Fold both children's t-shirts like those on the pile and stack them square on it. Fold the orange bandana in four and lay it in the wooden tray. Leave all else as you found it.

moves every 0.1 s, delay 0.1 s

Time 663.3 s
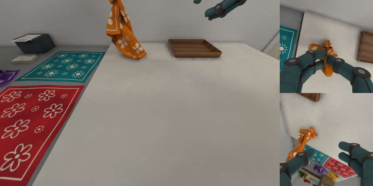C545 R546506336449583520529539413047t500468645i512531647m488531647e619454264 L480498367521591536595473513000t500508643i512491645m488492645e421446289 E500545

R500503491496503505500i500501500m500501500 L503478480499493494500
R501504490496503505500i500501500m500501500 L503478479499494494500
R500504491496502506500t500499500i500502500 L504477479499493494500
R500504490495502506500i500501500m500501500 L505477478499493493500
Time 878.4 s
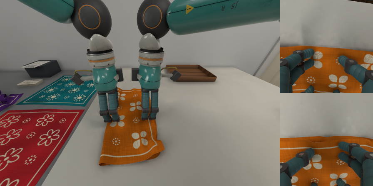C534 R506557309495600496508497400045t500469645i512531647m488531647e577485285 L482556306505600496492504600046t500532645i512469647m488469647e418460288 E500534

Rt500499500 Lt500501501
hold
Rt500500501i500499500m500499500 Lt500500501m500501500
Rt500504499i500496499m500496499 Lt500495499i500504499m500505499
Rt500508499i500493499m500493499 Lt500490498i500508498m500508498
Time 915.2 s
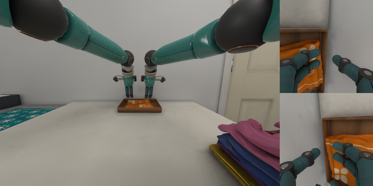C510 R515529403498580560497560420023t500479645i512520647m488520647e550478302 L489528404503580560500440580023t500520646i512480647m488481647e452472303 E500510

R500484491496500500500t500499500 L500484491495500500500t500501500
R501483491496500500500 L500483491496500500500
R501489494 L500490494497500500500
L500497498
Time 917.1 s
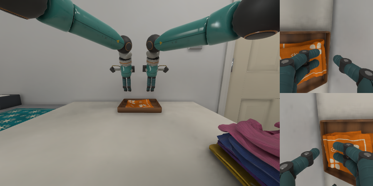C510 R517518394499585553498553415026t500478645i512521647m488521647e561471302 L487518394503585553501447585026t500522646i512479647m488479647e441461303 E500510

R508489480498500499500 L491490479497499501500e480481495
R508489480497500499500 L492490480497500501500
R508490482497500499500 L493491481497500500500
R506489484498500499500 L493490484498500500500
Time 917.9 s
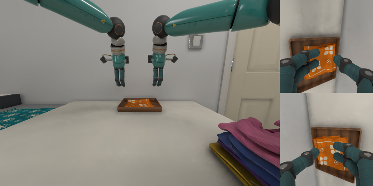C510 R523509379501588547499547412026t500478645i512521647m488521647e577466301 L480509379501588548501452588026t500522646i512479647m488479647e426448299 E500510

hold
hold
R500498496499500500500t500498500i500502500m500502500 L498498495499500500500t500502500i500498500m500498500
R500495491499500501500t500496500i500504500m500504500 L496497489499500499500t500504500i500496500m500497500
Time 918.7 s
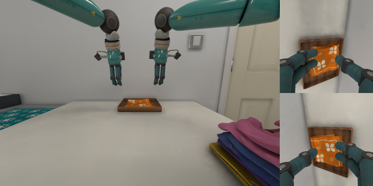C510 R523506372499589545498545411034t500474645i512525647m488525647e581464299 L477507372504589546500454589034t500526646i512475647m488475647e419446297 E500510

R501492484499499502500t500494500i500506500m500506500 L492495481498501497500t500506500i500494500m500494500
R500492482498500502500t500496500i500503500m500503500 L492494480498501497500t500503500i500497500m500497500
R500492481498500502500t500493500i500507500m500507500 L491494479498501497500t500507500i500492500m500492500
R500491480498499502500t500497500i500504500m500504500 L490494478498501497500t500503500i500497500m500497500
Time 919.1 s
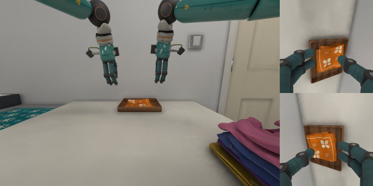C510 R523502364495590543497543410046t500468645i512531647m488531647e586463297 L473504363509590543499457590045t500532646i512469647m488469647e408443292 E500510

R500491479498499502500t500492500i500509500m500509500 L490493476498501496500t500509500i500491500m500491500
R500490478498500502500t500497500i500504500m500504500 L490492475498501496500t500503500i500497500m500497500e478493484
R501490477497500502500t500490500i500509500m500509500 L489493475497501496500t500510500i500490500m500490500e480493484
R500490478497499503500t500496500i500503500m500503500 L489493476497501496500t500503500i500497500m500497500
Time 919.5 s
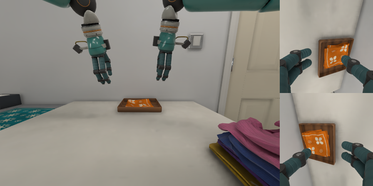C510 R523498355493591541497541409058t500462645i512537647m488537647e590461296 L469501353514590541498459591057t500538646i512464647m488463647e401442286 E500510

R500492479497499503500t500490500i500510500m500510500 L489494476497501497500t500510500i500489500m500490500
R500490479498499502500t500497500i500504500m500504500 L490493477498501497500t500503500i500496500m500497500
R501491480498500502500t500491500i500510500m500510500 L491493478498501497500t500510500i500490500m500490500
R500491482498500502500t500496500i500504500m500504500 L491494480498501497500t500504499i500496499m500496499
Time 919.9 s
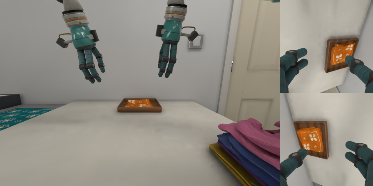C510 R523494346489592538496538407074t500454646i512545647m488545647e594460293 L464498343519591538498462592073t500545646i512455647m488456647e392441279 E500510

R500493484498499502500t500491500i500508500m500508500 L492494482498500497500t500509499i500491499m500491499
R500493485t500496500i500504500m500504500 L493495483498500497500t500504500i500496500m500496500
R500494486499500501500t500493500i500507500m500507500 L493495485498501498500t500507500i500493500m500492500
R500494487498500501500t500497500i500503500m500503500 L494496486499501498500t500502500i500498500m500498500
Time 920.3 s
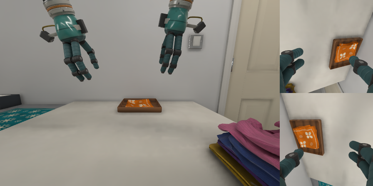C510 R523491338486592536496536407088t500447646i512552647m488552647e597458292 L460496334523591535497464593088t500553645i512448647m488448647e385441272 E500510

R500495488498500502500t500494500i500506500m500506500 L495496487499500498500t500506500i500494500m500494500
R500495490t500496500 L495497488499500498500t500504500i500496500
R500497494i500503499 L497498493
hold
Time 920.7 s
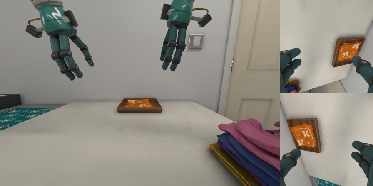C510 R522489333484592534495534406100t500441646i512558647m488558647e599457290 L458494329526590534496465594099t500559646i512442647m488442647e381441267 E500510

L500500500
hold
R500499500 L500499500
R500492499500499500500e500496499 L500493500e499501501
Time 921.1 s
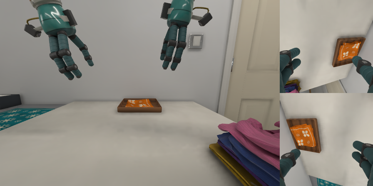C510 R522489333484593534495534406101t500440646i512558646m488558647e599457290 L458494329526590534496466594100t500559646i512442647m488442647e380441267 E500510

R500482499501499500500e498490497 L500483499e498501501
R500474499e497484496 L500474499501500500500e498498501
R500472499501500500500e496482495 L500472499e499496501
R500475499e496481493 L500476499501500500500e501492500
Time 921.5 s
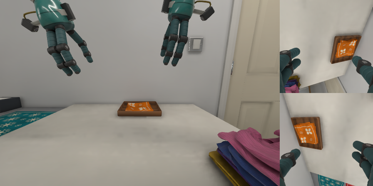C510 R523485332484592535496535406101t500440646i512558646m488558647e598459289 L458491328526590535496464593100t500559646i512442647m488442647e380447266 E500510

R500478500e497479491 L500478500e502489498
R500482500500500500500e497480490 L500482500e503489497
R500487500e497483489 L500487500e504493498
R499493502499500500500e496486488 L500494501498500500500e506497498
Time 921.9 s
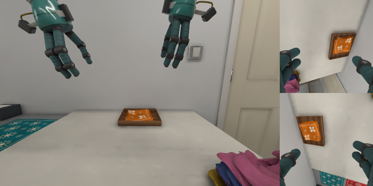C510 R523488330484592536496536407101t500440646i512558646m488558647e597462284 L457494326526590536496464593100t500559646i512442647m488442647e381455264 E500510

R500504503498500500500e496495492 L500504502e505505501
R500508502 L500508502498500500500e503508503
L500506501e501507503
hold
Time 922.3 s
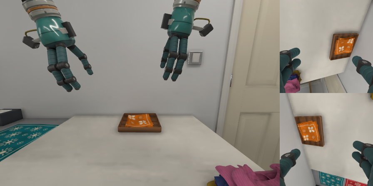C510 R522496331484593533496533406101t500440646i512558646m488558647e595466280 L458502326526591533496467594100t500559646i512442647m488442647e383463264 E500510

hold
E498501
E483511
E455531
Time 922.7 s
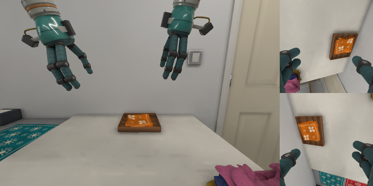C511 R521495331483593534498534406101t500440646i512558646m488558647e594465281 L456501326526591534495466594100t500559646i512442647m488442647e382463262 E499511

E423553
E402568
E399569
E418556
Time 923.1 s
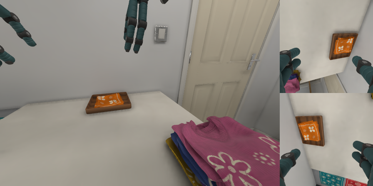C523 R487490332473593527527534410101t500440646i512558646m488558647e573460308 L427495307514591540466466588100t500559646i512442647m488442647e377458224 E481523

hold
hold
hold
hold
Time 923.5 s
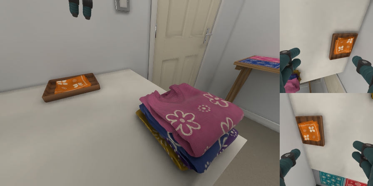C532 R464486327468593520546534418101t500440646i512558646m488558647e553456322 L411492289505591542447466578100t500559646i512442647m488442647e380454197 E468532

R500500500
hold
hold
hold
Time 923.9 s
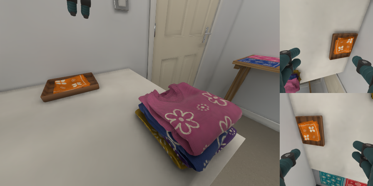C532 R464486327468593520546534418101t500440646i512558646m488558647e552456322 L411492289504591542447466578100t500559646i512442647m488442647e380454196 E468532

hold
hold
hold
hold
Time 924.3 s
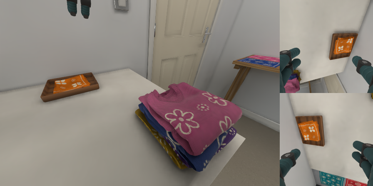C532 R464486327468593520546534418101t500440646i512558646m488558647e552456322 L411491289504591542447466578100t500559646i512442647m488442647e380454196 E468532

done
